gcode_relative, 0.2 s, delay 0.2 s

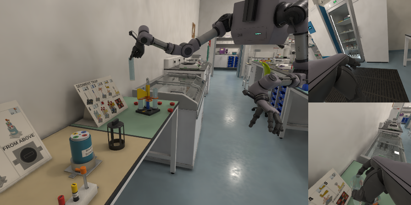R 644 -528 1205, 49 -16 -86, -56 -81 -17, 22, tips 15 20 124, 22 69 126, 5 46 63, -12 43 56, -28 39 51. L 325 315 931, 44 12 -89, -16 -96 -22, 96, tips 15 12 123, 26 -105 124, 5 -106 125, -16 -106 122, -40 -102 103. Base. Camera 1110 779 1284, -43 -86 -29, -89 45 0

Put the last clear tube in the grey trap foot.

T1 G91 G1 X-18.5 Y38.0 Z-10.5 A-1.0 B-0.1 C-2.6 S6.4
